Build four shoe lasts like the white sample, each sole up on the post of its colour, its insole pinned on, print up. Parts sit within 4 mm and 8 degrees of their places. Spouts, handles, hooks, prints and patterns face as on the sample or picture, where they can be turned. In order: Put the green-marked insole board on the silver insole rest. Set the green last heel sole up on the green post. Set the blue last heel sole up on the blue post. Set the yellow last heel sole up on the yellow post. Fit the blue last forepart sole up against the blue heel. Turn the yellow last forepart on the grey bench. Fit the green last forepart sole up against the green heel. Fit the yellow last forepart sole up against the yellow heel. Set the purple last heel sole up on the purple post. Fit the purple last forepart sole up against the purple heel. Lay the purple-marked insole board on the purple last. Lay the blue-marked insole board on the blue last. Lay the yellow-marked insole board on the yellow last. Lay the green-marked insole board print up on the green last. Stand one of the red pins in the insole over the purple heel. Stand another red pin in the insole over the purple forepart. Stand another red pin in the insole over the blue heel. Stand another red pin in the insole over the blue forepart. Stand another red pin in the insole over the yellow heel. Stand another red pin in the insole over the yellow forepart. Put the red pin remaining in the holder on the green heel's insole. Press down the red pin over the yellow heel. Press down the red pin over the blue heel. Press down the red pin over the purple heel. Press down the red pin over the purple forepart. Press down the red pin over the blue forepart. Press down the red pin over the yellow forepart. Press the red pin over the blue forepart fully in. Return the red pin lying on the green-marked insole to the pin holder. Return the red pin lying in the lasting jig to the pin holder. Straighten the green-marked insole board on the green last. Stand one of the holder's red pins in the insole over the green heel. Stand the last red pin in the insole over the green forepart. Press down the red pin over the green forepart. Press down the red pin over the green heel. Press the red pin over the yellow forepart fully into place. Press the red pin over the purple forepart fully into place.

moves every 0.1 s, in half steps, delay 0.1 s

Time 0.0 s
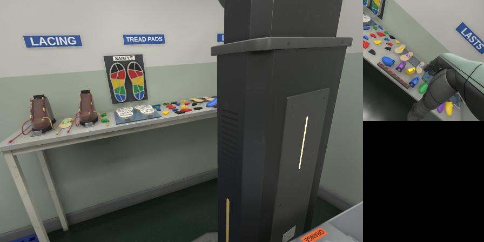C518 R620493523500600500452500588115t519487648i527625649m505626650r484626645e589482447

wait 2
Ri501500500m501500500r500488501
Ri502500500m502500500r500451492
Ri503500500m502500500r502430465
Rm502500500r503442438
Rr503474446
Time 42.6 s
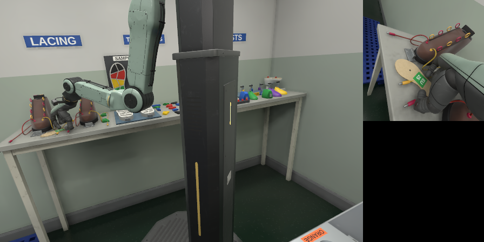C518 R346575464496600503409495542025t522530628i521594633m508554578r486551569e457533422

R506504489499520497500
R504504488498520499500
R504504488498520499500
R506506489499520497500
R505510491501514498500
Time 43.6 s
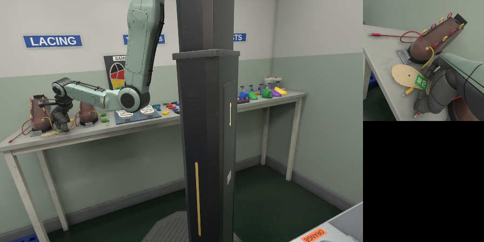C518 R344575463497600503424496565023t523530628i522589632m508554578r486551569e453532421

R494506503i501492498
R494506503
R495506502i501495499
hold
hold
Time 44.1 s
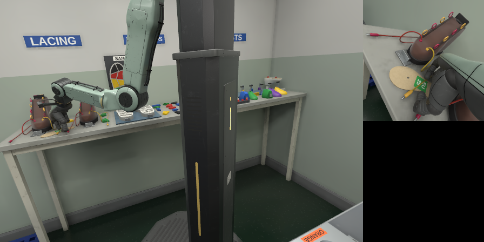C518 R343576464498600503424497564024t522526629i522585631m508554578r486551569e452532422

R498506499
R501506498
R502506496
R503506495
hold
hold
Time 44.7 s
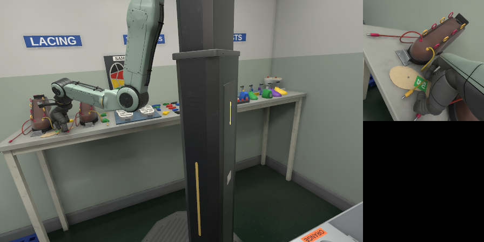C518 R343576463497600503424496564024t522527629i522586631m508554578r486551569e452532422

hold
R501504498
hold
R500504500
R500502500
hold
R497500501
R497498501
R500496500
R500492500
R498488499t501505498
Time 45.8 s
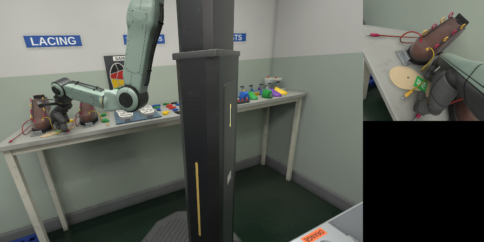C518 R343576463498600503424496564024t522527629i523585631m508554578r486551569e452532422

R498484499
R500484500t501504499
R500486500t501504499
R499488502
R497492501
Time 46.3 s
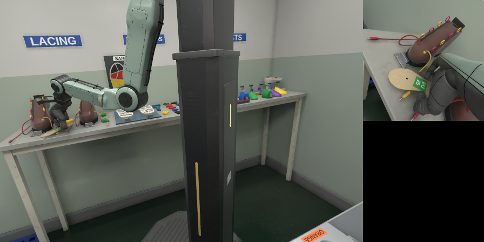C518 R343572463498600503423496564024t522527629i523585631m508554578r486551569e451531422

hold
R500500500
R500500500
hold
R500494500
R501488498
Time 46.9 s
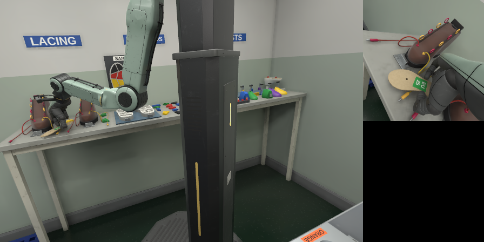C518 R343571463498600503423496564024t522527629i523585631m508554578r486551569e451531422

R505490496502506501500t501503499i500496499
R512494490502512501500t501504499m500499501r500500501
R516498486500516500500
R519500485500520500500t500502499i501498499m500499502r500499502
R519502485502520501500i500498499m500500502r500499502
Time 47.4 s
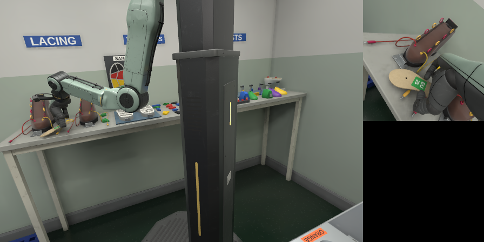C518 R345569461497600504430495571022t523528629i522584631m508553579r486551570e452532421

R519502485502520501500m500500502r500499502
R520500483502520501500m500500502
R520500483502520501500t499502499
R519502485500518500500t500503499i501496499m501500500
R517502484500518500500t500504499m500500498r500501499
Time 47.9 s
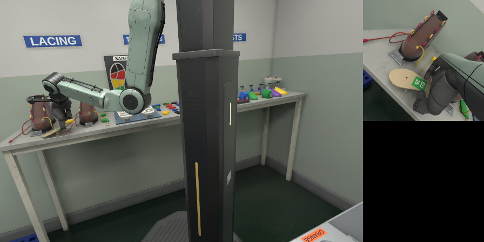C518 R351569457497600506445493583022t523528628i522585631m508553581r487550572e456533418

R514500487502516501500i501495499r500501498
R512500490501512498500
R506500497501506498500t500503499i500496499
R500500500500502500500t499502499m500500501r500500501
R500500500t500502499r500499502
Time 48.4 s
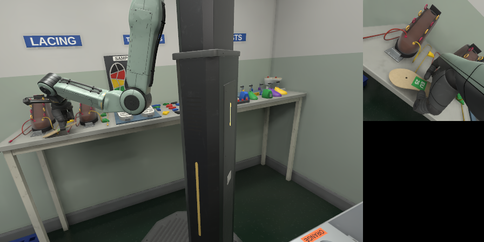C518 R354569454497600507455492589021t523528628i522585632m508553579r486551570e457533416

Rm500500502
R500500500
R499504502
R499510506
R499512506
R500512504t500501500i501497499r500500501
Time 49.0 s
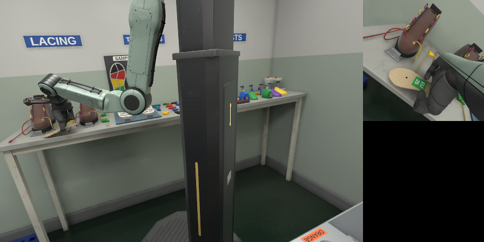C518 R354570455497600507455493589021t523528628i522585632m508553581r487550572e457533416

R501512503i500502500m500500504r500499504
R502510501t499497501i499505500m500500506r500499505
R500506500t499493501i499507500m500500506r500499505
Rt499494500i499506499m500500504
Rr500500502
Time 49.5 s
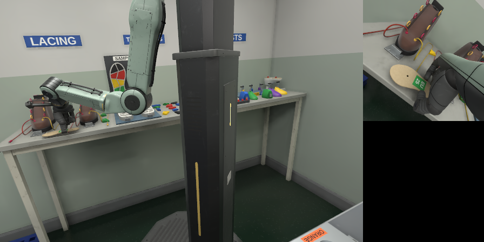C518 R354573456497600507455493589024t522526629i522586631m508553587r487548577e457533416

hold
Rr500500501
R500498500
R500490500
R500482500m500500501
R500474500
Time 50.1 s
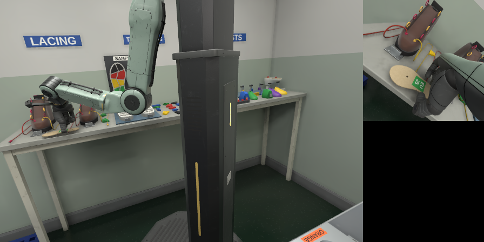C518 R354572456497600507455493589029t522523628i522590630m508553589r487548579e457533416

R500468500
R500470500
R500478500
R500488500
hold
